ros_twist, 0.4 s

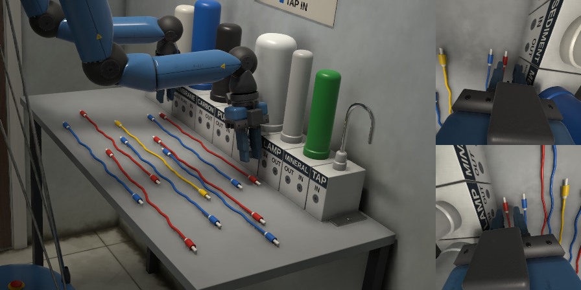R 516 -350 73, 7 -25 -96, -100 -1 -7, 24. L 524 104 73, 14 26 -96, 99 0 14, 24. Base. Camera -358 -1495 684, 52 77 -38, 84 -53 9

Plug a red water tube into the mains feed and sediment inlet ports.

right_twist: {linear: {x: -0.084, y: -0.110, z: 0.043}, angular: {x: 0.00, y: 0.13, z: 0.00}}
right_gripper: {position: 0.024}
left_twist: {linear: {x: -0.092, y: -0.111, z: 0.043}, angular: {x: 0.00, y: 0.07, z: 0.00}}
left_gripper: {position: 0.024}
cmd_vel: {linear: {x: 0.000, y: 0.000}, angular: {z: 0.000}}
